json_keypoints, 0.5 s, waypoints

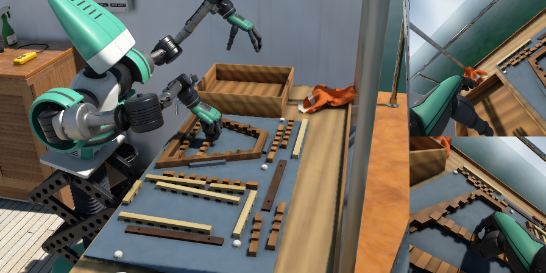R 426 146 887, -6 10 -99, 100 1 -6, 1, tips 14 32 125, 21 61 125, 6 34 76, -13 63 122, -19 33 63. L 462 473 1101, 0 0 -100, -100 0 0, 96, tips 15 12 123, 21 -106 124, 4 -106 125, -12 -107 122, -28 -104 102. Base. Camera 918 -1235 1677, -31 82 -48, 95 32 -6
{"right": {"points": [433.1, 134.1, 1006.6, 415.4, 145.4, 888.0, 436.3, 145.7, 886.7], "thumb": [13.8, 31.9, 125.1], "index": [20.5, 61.1, 125.4], "middle": [5.6, 34.5, 75.9], "ring": [-12.5, 62.6, 122.0], "little": [-18.7, 33.4, 62.5]}, "left": {"points": [462.1, 473.4, 1221.1, 403.8, 473.1, 1101.2, 519.8, 473.2, 1100.9], "thumb": [15.1, 12.0, 123.1], "index": [21.1, -105.7, 124.2], "middle": [4.0, -106.2, 125.3], "ring": [-12.5, -106.9, 121.5], "little": [-28.1, -104.4, 102.2]}, "base": [0.0, 0.0, 0.000]}

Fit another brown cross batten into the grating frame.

{"right": {"points": [433.1, 134.0, 1006.7, 411.3, 145.3, 888.4, 440.5, 145.6, 886.6], "thumb": [14.5, 28.4, 124.6], "index": [20.8, 69.0, 125.5], "middle": [5.6, 34.1, 76.5], "ring": [-12.1, 70.3, 121.9], "little": [-18.5, 33.2, 62.9]}, "left": {"points": [462.1, 473.3, 1221.1, 403.8, 473.0, 1101.2, 519.8, 473.1, 1100.9]}, "base": [0.0, -0.1, 0.000]}
